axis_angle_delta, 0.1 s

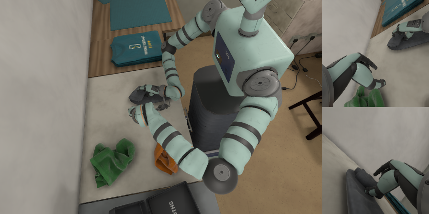R 478 -78 866, 66 -31 -68, 62 -28 73, 26, tips 13 12 105, 13 65 105, 5 36 62. L 506 134 961, 0 0 -100, -64 77 -1, 22, tips 13 -15 104, 13 -64 105, 6 -36 62. Base. Camera 426 501 1648, -4 -51 -86, -98 17 -5

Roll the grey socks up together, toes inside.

right position: 0.0 0.0 0.2; rotation: -0.01 -0.95 0.30 0.1; gripper: 2.6; thumb: 0.0 -0.1 0.0; index: 0.0 0.0 0.0; middle: 0.0 0.0 -0.1
left position: 0.0 0.0 0.0; gripper: 2.2; thumb: 0.0 0.0 0.0; index: 0.0 0.0 0.0; middle: -0.1 0.0 0.0
base: 0.0 0.0 0.0
